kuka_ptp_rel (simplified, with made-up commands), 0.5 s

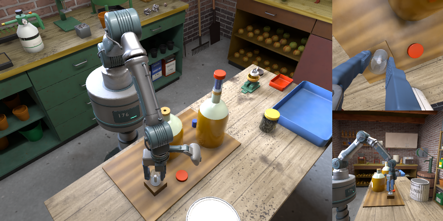R joints -3 44 92 -1 44 25, 629 34 968, 0 -1 -100, 36 93 -1, 41. Torso joints 269. Camera 1120 -108 1813, -68 24 -69, 34 94 -2

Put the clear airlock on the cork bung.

PTP_REL {A1 0.02, A2 -1.75, A3 0.48, A4 0.27, A5 0.67, A6 -0.23}
GRIP(31.5)
